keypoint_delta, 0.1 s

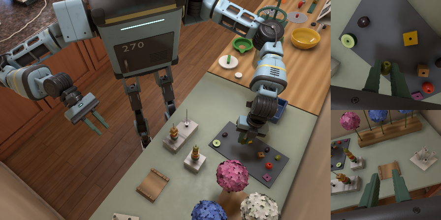R -269 681 434, 64 58 -51, -63 0 -78, 24. L 263 890 484, -18 98 -9, 96 15 -24, 18. Base. Camera 972, -6 80 59, 100 7 0

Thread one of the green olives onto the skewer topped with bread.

R500500500 L487493497491501521498499510 B500500500
